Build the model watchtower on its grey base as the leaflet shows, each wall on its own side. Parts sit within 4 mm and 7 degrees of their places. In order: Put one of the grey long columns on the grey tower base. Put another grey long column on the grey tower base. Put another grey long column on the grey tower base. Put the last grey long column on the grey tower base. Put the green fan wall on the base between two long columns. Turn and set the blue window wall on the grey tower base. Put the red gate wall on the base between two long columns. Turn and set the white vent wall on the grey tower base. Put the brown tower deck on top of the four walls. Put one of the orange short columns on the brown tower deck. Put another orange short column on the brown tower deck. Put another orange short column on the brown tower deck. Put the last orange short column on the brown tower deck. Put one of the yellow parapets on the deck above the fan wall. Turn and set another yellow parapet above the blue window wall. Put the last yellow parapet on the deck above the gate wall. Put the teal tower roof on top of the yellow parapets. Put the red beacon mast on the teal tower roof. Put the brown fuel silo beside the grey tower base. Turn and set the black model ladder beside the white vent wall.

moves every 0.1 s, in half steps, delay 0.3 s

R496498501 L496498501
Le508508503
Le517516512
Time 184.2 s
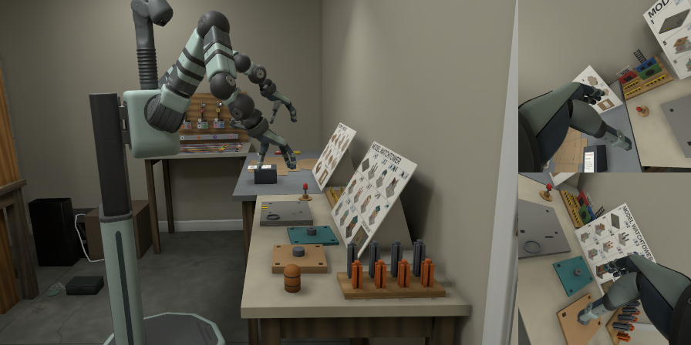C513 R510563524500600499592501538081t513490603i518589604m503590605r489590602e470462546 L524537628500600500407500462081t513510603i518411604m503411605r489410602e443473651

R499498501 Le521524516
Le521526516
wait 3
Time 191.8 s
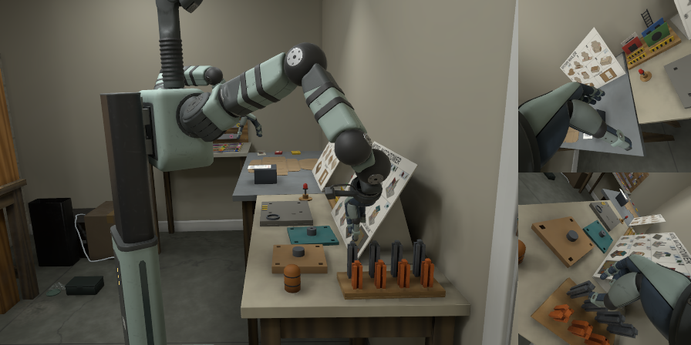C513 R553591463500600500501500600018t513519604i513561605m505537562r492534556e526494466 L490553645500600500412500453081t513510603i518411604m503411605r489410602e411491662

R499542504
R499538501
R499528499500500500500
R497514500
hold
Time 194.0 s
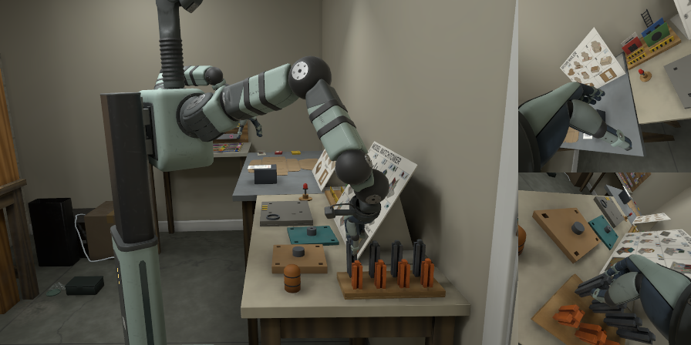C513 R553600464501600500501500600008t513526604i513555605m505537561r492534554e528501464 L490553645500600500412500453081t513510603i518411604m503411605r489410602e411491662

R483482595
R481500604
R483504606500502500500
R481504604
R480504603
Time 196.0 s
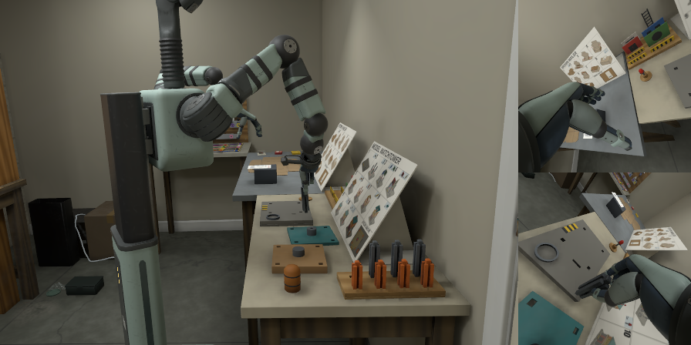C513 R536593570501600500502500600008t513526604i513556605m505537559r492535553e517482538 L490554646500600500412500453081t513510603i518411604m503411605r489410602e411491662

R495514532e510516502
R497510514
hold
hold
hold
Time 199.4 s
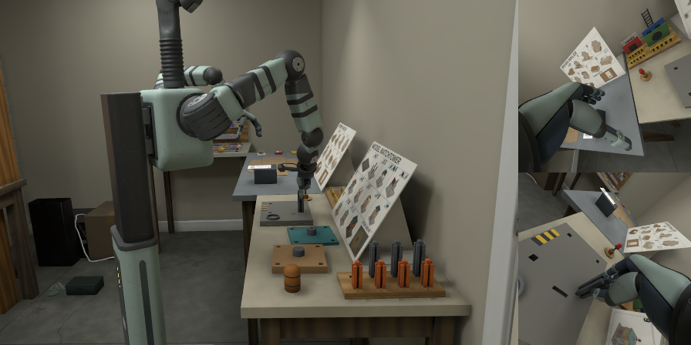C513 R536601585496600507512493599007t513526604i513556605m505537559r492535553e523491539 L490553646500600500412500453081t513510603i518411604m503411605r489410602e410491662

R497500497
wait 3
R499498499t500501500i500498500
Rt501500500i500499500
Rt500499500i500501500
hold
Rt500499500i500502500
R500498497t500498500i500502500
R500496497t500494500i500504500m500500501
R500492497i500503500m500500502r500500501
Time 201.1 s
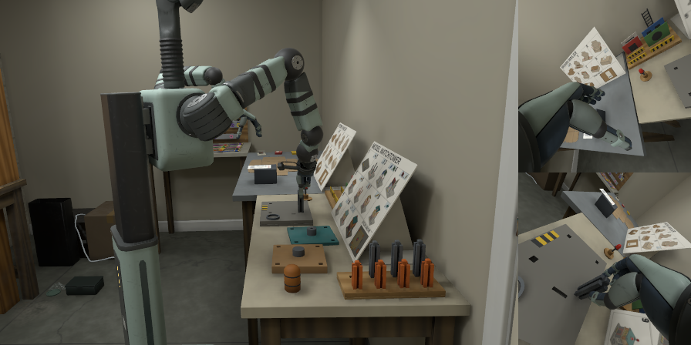C513 R536599585496600507512493599017t513519604i513561606m505537560r492534554e522489539 L490554646500600500412500453081t513510603i518411604m503411605r489410602e410491662

R515454427499498499500
R523480406
R526498400499496499500
R527506399
R524506399499498499500
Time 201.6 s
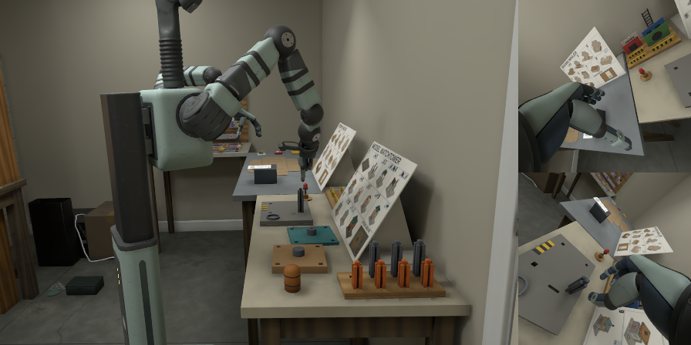C513 R538582577496600507511494599018t513518604i513561606m505536562r492534555e517475530 L490554646500600499412500453081t513510603i518411604m503411605r489410602e410491662

R521506398499498499500
R521506398497496500500
R524506399
R524506399499498499500
R524506399497498497500
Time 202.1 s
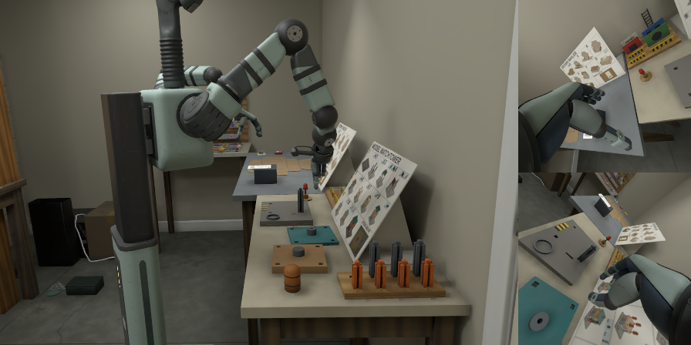C513 R545583547497600505508495600018t513518604i513561606m505536562r492534555e524475509 L490554646500600500412500453081t513510603i518411604m503411605r489410602e410491662

R524506399
R523506400499498499500
R523506400499496499500
R523506400497496500500
R523506400497498500500
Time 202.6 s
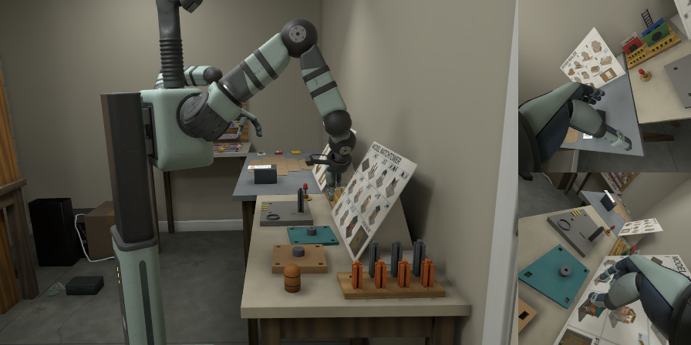C513 R552585519498600504506497600018t513518604i513561606m505536562r492534555e527479492 L490553645500600500412500453081t513510603i518411604m503411605r489410602e410491662

R523506400497498497500
R523506400497498497500
R523506400497498500500
R523506403497496500500
R520506408
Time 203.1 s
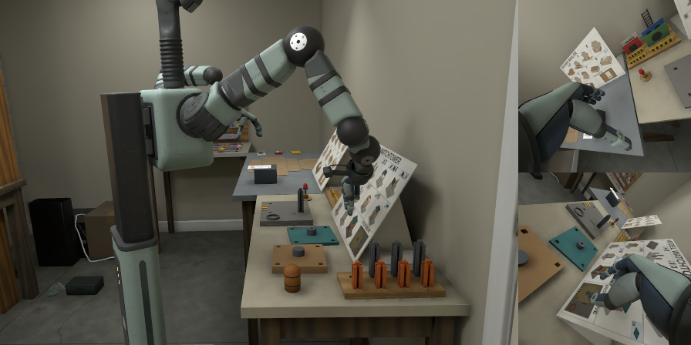C513 R559587491499600502503498600018t513518604i513561606m505536562r492534555e527486477 L490553645500600500412500453081t513510603i518411604m503411605r489410602e410491662

R518508418499498499500
R512512441
R506516466
R503510486499500499500
hold
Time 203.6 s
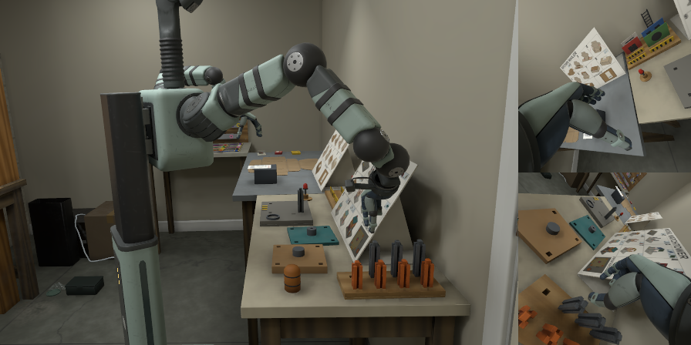C513 R565590468500600501501499600018t513518604i513561606m505536562r492534555e525496463 L490553645500600500412500453081t513510603i518411604m503411605r489410602e410491662

hold
hold
hold
hold
R497496503
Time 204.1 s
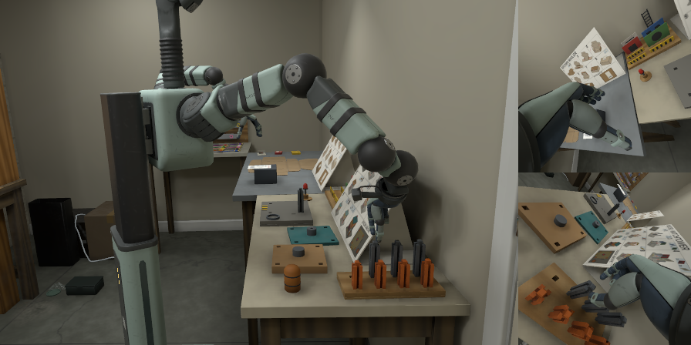C513 R566592463500600500501500600018t513518604i513561606m505536562r492534555e525500460 L490553645500600500412500453081t513510603i518411604m503411605r489410602e411491662

R496496504
hold
R497498503
hold
hold
R496512499501500499500
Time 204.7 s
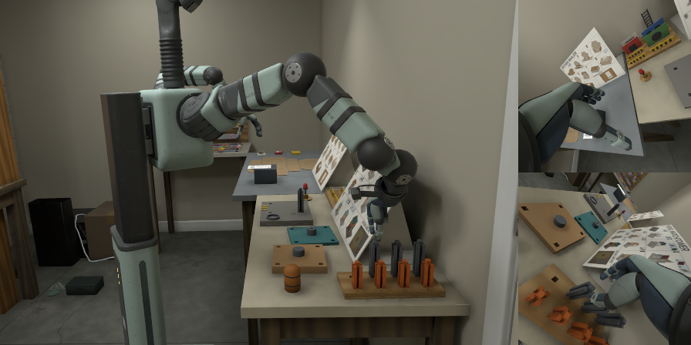C513 R566592464500600500501500600018t513518604i513561606m505536562r492534555e525500460 L490553645500600500412500453081t513510603i518411604m503411605r489410602e411491662

R496526499
R497536500
R499538501
R499534501
R497524500
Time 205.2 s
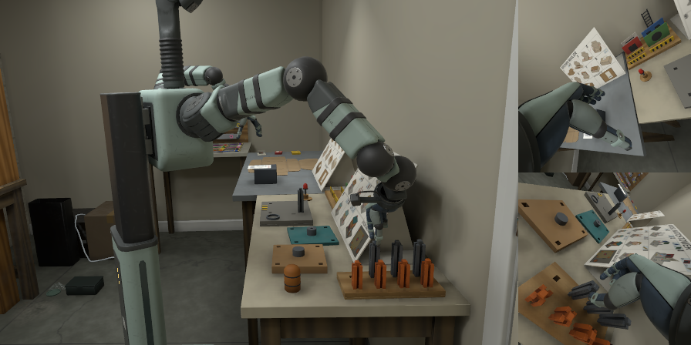C513 R566597464501600500501500600018t513518604i513561606m505536562r492534555e525504459 L490553645500600500412500453081t513510603i518411604m503411605r489410602e411491662

R497512500
hold
hold
Rt500501500i500498500
Rt500505500i500494500
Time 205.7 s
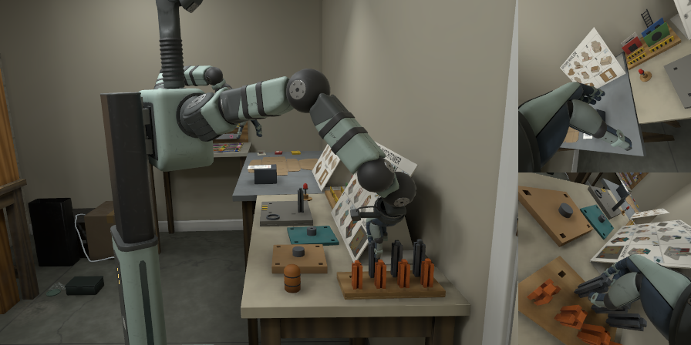C513 R566603463501600500501500600018t513518604i513561606m505536562r492534555e526508458 L490553645500600500412500453081t513510603i518411604m503411605r489410602e411491662

hold
Rt500504500i500494500
Rt500504500i500494500
Ri500494500
Rt500501500i500497499
Rt500502499i500497498m500500499r500500499
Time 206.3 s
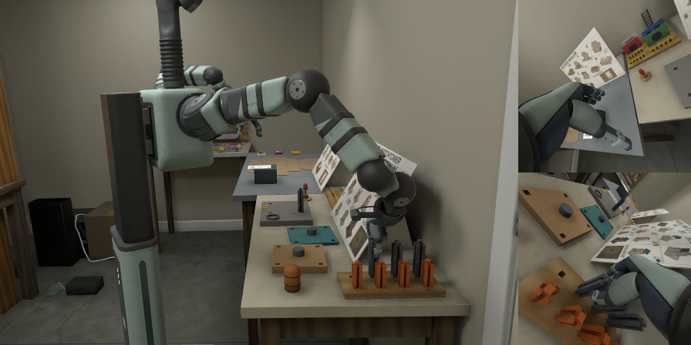C513 R566603463501600500501500600009t513523604i513554606m505536562r492534555e526508459 L490553645500600500412500453081t513510603i518411604m503411605r489410602e411491662

R497494500m500500498r500500498
R497478500
R497454503i500498500m500500498r500500498
R496428507
R493410515
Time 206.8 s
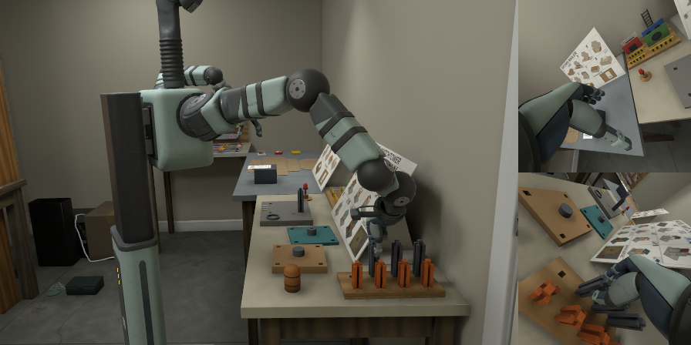C513 R566602463501600500501500600009t513523604i513552605m505537561r492534554e526508459 L490553645500600500412500453081t513510603i518411604m503411605r489410602e411491662

R487412538500502500500
R483426563
R480450586
R479476599
R479492604
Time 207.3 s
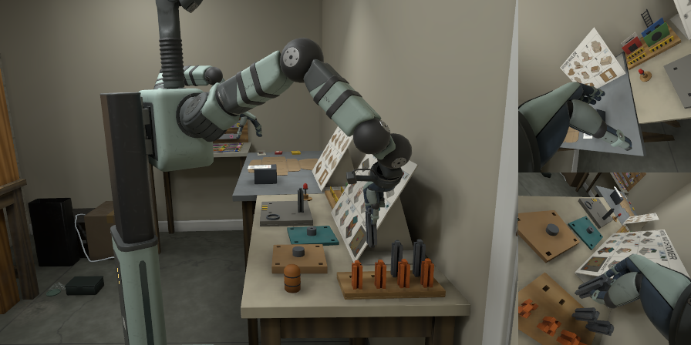C513 R564580472501600501502499600009t513523604i513553606m506537560r492534553e523488467 L490553645500600500412500453081t513510603i518411604m503411605r489410602e410491662

R477496606
R476496604
R476496604
R477498606
R477498606501502499500
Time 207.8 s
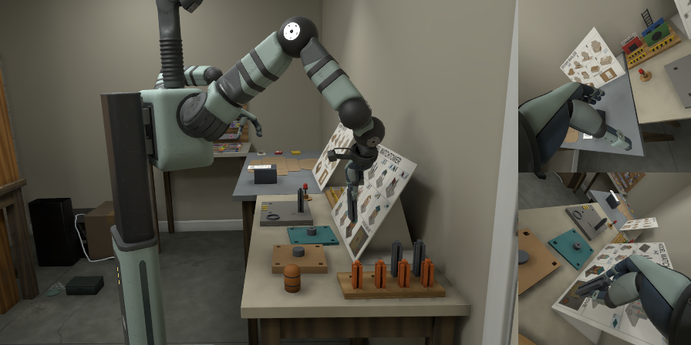C513 R559577500501600500502500600009t513523604i513553606m506537560r492534553e524477488 L490553645500600500412500453081t513510603i518411604m503411605r489410602e411491662

R477498606
R477498603
R477498603
R477498603
R477498603
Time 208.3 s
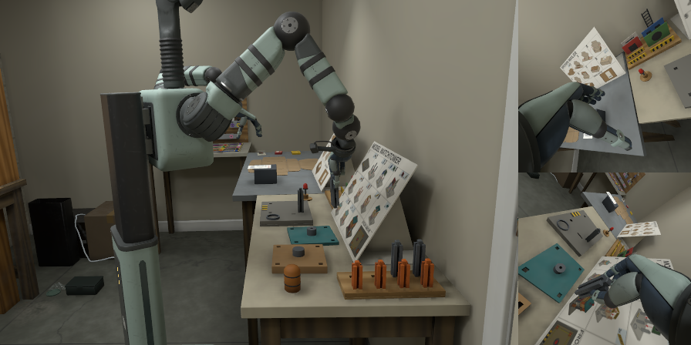C513 R553577526501600501502499600009t513523604i513553606m506537560r492534553e522473502 L490553646500600500412500453081t513510603i518411604m503411605r489410602e411491662

R477496603
R479496604
R479498604
R477498603
R479498602
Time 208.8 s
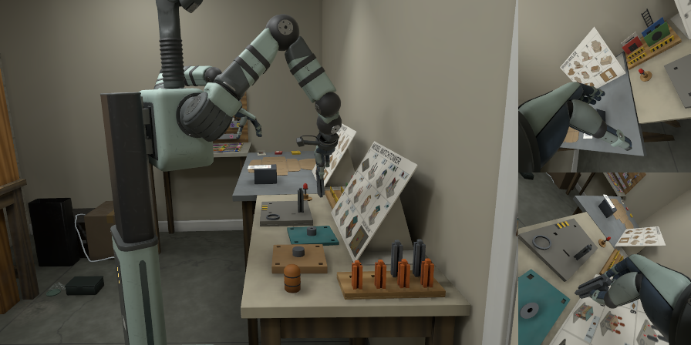C513 R547576558501600501502499600009t513523604i513553606m506537560r492534553e516471523 L490553646500600500412500453081t513510603i518411604m503411605r489410602e410491662

R479498602
R477498603e482516545
R476500601e497516525
R477502600500502500500e508522520
R480520594e518538524
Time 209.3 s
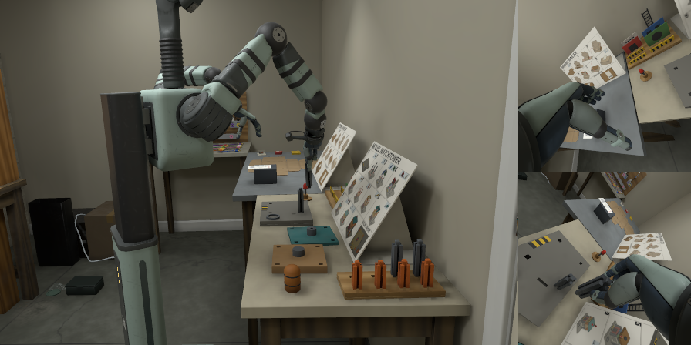C513 R542576584501600501502499600009t513523604i513553606m506537560r492534553e510473536 L490554646500600500412500453081t513510603i518411604m503411605r489410602e410491662

R482542585e526556530
R488564559e532566530
R492574532
R496564513e525556517
R499544501e525542500
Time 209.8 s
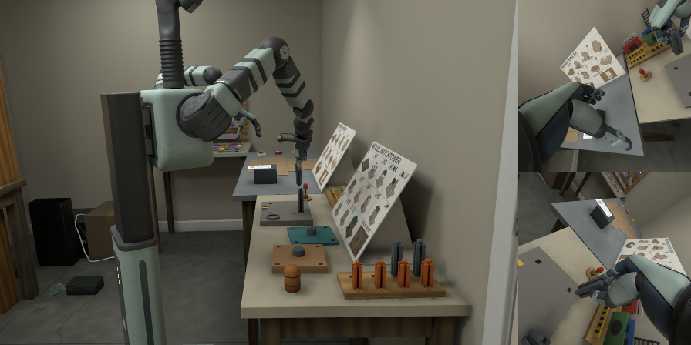C513 R536585612501600500503500600009t513523604i513553606m506537560r492534553e514485545 L490553646500600500412500453081t513510603i518411604m503411605r489410602e410491662

R499520496
R499506496
hold
hold
hold
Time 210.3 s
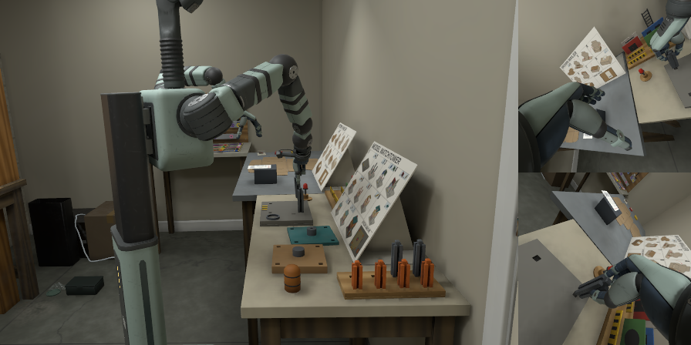C513 R536595613501600500503500600009t513523604i513553606m506537560r492534553e518494547 L490553646500600500412500453081t513510603i518411604m503411605r489410602e410491662

R499498496
hold
hold
hold
hold
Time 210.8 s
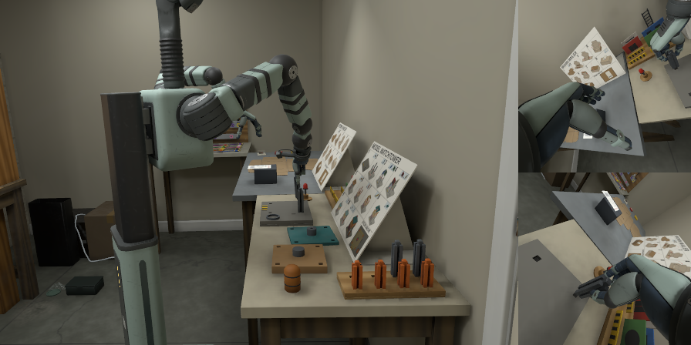C513 R536595613501600500503500600009t513523604i513553606m506537560r492534553e518494547 L490554646500600500412500453081t513510603i518411604m503411605r489410602e410491662

hold
hold
R500498494
hold
R501498496
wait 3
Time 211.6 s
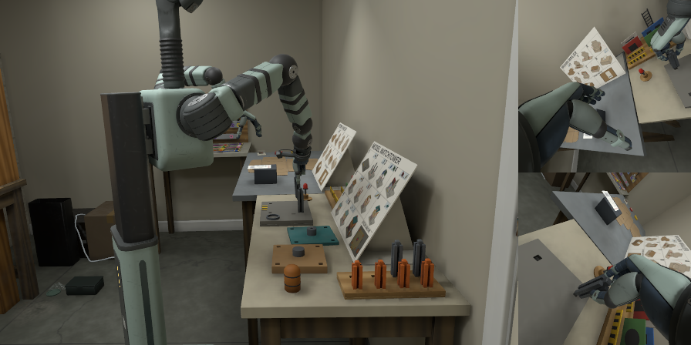C513 R536595613501600500503500600009t513523604i513553606m506537560r492534553e519494546 L490554646500600500412500453081t513510603i518411604m503411605r489410602e410491662

hold
hold
R501504496503504503500
R504508496504508507500
R506508497503508509500
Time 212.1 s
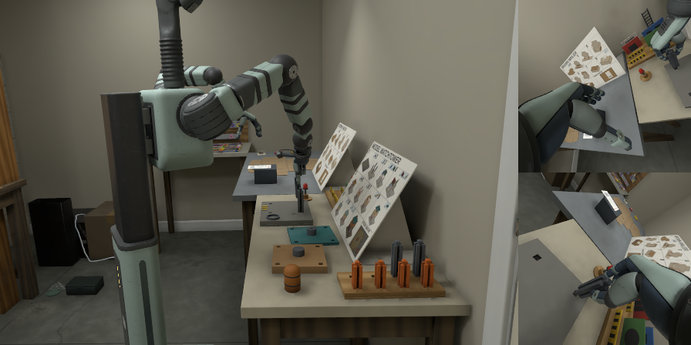C513 R536595613501600500503500600009t513523604i513553606m506537560r492534553e519494546 L490554646500600500412500453081t513510603i518411604m503411605r489410602e410491662

R504506496503508506500
R500506497
R499508499
R499508499
R500508497
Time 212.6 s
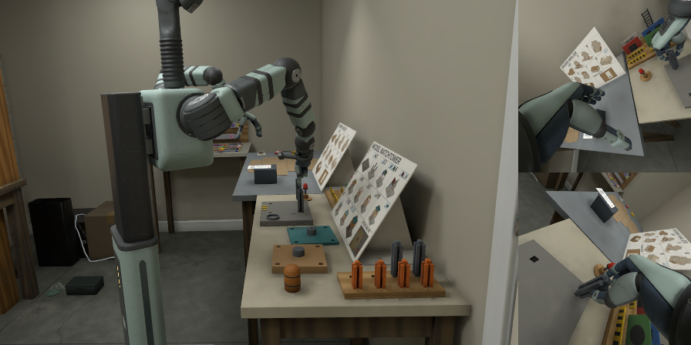C513 R538597613496600503509498600009t513523604i513553606m506537560r492534553e521496545 L490554646500600500412500453081t513510603i518411604m503411605r489410602e410491662

R500508497
R500508497
R497508497
R497506497
hold
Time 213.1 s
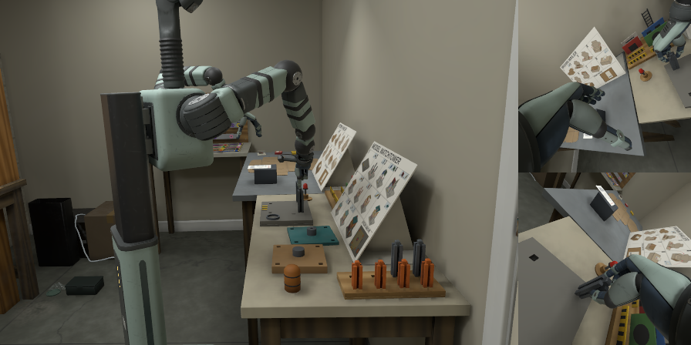C513 R538600613496600503510497599009t513523604i513553606m506537560r492534553e522499546 L490554646500600500412500453081t513510603i518411604m503411605r489410602e410491662

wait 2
Rt499501500i500499500
R500498497t500499500i500499500
Ri500501500
hold
Rt500499500i500502500
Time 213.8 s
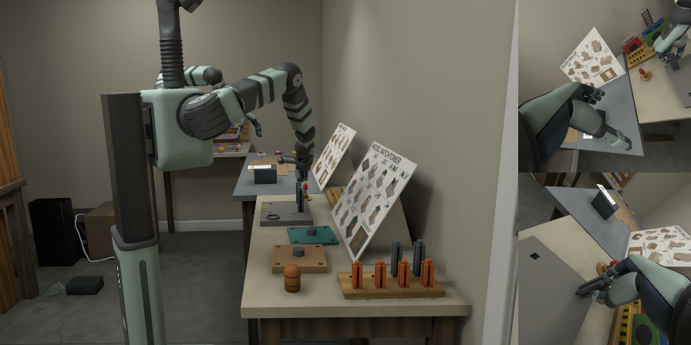C513 R537601613496600503510497599010t512523604i513553606m506537560r492534553e522499546 L490554646500600500412500453081t513510603i518411604m503411605r489410602e410491662

Rt500498500
R499496499t500495500i500505500
R497490497i500507500m500500501r500500501
R499474496t500498500m500500502r500500502
R499454496r500500502
R500428494i500500499m500500502r500500502
R503412483
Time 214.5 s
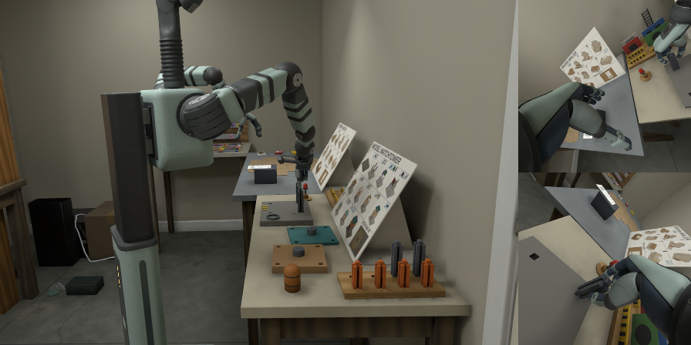C513 R537600613496600503510498599018t512518604i513559606m506537560r492534553e521497545 L490554646500600500412500453081t513510603i518411604m503411605r489410602e410491662

R512426449
R521450418
R528472400500498500500
R530486393
R529492392
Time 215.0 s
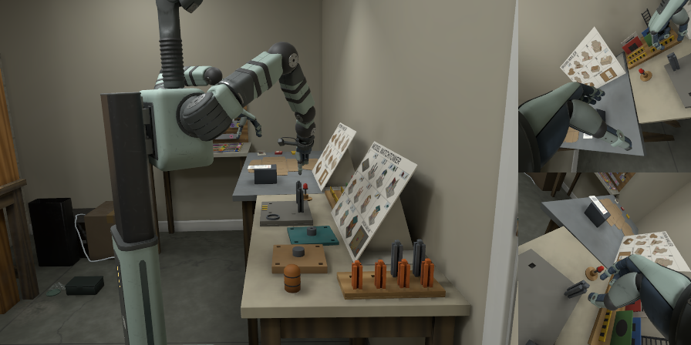C513 R539583608496600503510497599018t512518604i513560605m506537562r492534555e519484539 L490554646500600499412500453081t513510603i518411604m503411605r489410602e410491662

R527492393499498499500
R527492393
R529492392
R529492392497498500500
R530494393
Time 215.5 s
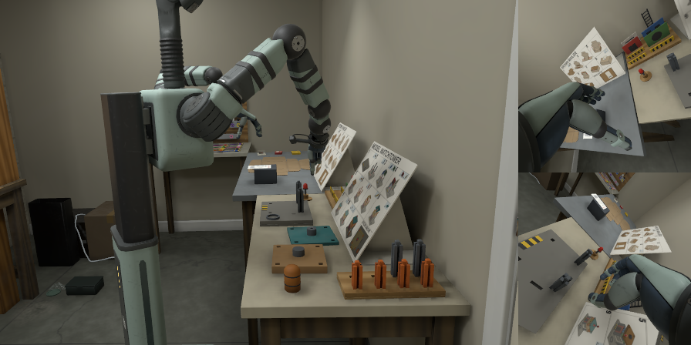C513 R547579580497600503509497600018t512518604i513560605m506537562r492534555e522476520 L490554646500600500412500453081t513510603i518411604m503411605r489410602e410491662

R530492393500498500500
R529492392
R527492393499498499500
R528492394
R528492394499498499500
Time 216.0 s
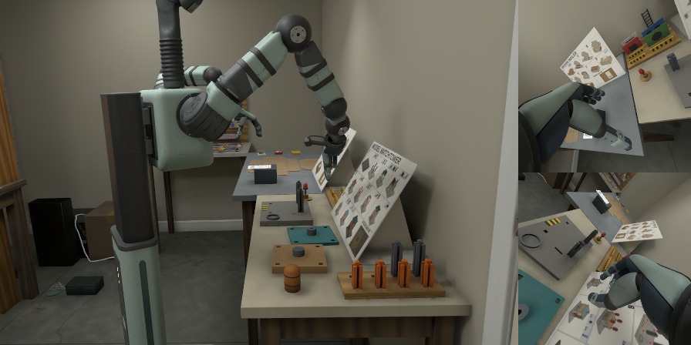C513 R555577551497600502507498600018t512518604i513560605m506537562r492534555e523474501 L490553646500600500412500453081t513510603i518411604m503411605r489410602e410491662

R527492393
R527492393
R527492393499498499500
R527492396
R527492396
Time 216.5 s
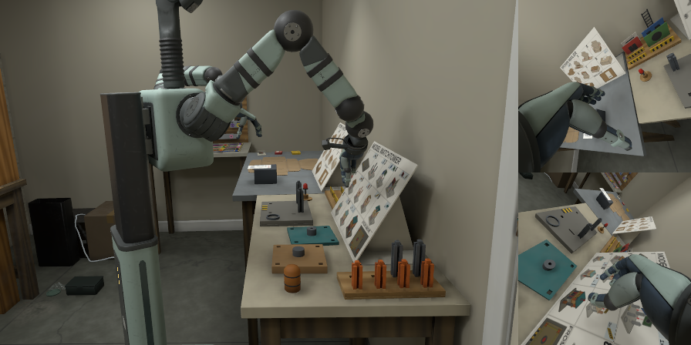C513 R563575522498600501505499600018t512518604i513560605m506537562r492534555e521475484 L490553645500600500412500453081t513510603i518411604m503411605r489410602e410491662

R528492394499498499500
R526492394
R526492394499498499500
R527494396
R526512403
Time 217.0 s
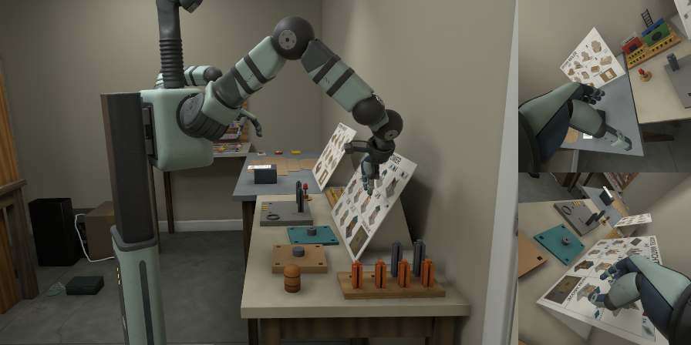C513 R572573490499600501504499600018t512518604i513560605m506537562r492534555e520483467 L490553645500600500412500453081t513510603i518411604m503411605r489410602e410491662

R521534418499498499500
R513562451
R505580482
R499568499
R499546504
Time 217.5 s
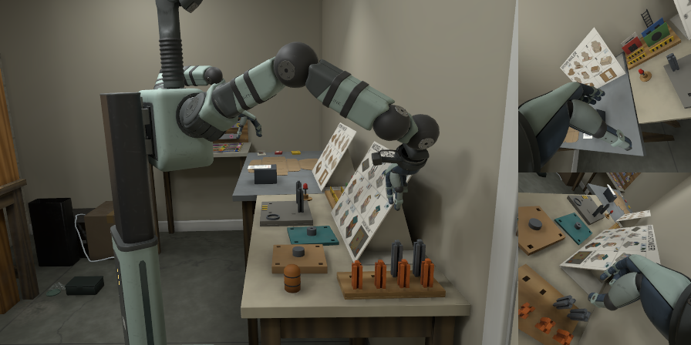C513 R578576466500600501502499600018t512518604i513560605m506537562r492534555e521497456 L490553645500600500412500453081t513510603i518411604m503411605r489410602e410491662

R497522503
hold
hold
hold
hold
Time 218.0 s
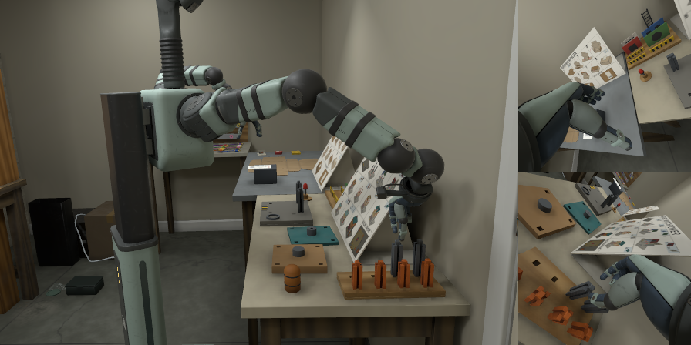C513 R579592463500600500503500600018t512518604i513560605m506537562r492534555e524508455 L490553645500600500412500453081t513510603i518411604m503411605r489410602e410491662

hold
R497496503
R496496504
hold
R497498503
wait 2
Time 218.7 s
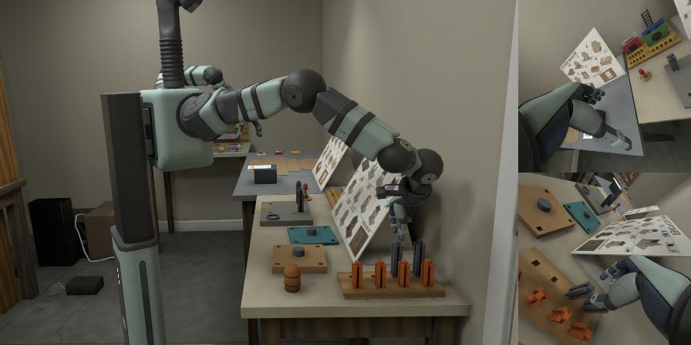C513 R579592463500600500503500600018t512518604i513560605m506537562r492534555e524508456 L490553645500600500412500453081t513510603i518411604m503411605r489410602e411491662

R496510499
R496524499501498499500
R496536499
R497540500
R499534501
R497524503
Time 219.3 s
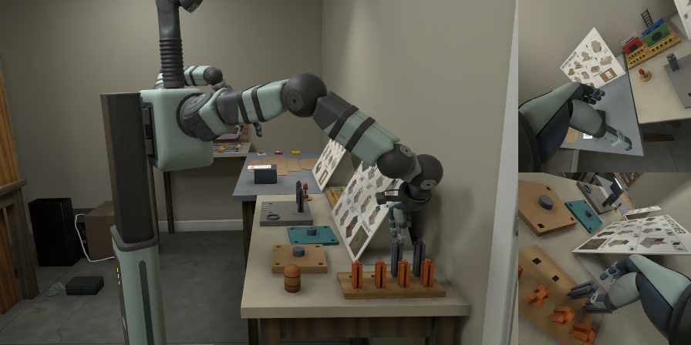C513 R579597463501600501502499600018t512518604i513560605m506537562r492534555e525512455 L490553645500600500412500453081t513510603i518411604m503411605r489410602e410491662

R496512501
hold
hold
Rt500501500
Rt500505500i499497500
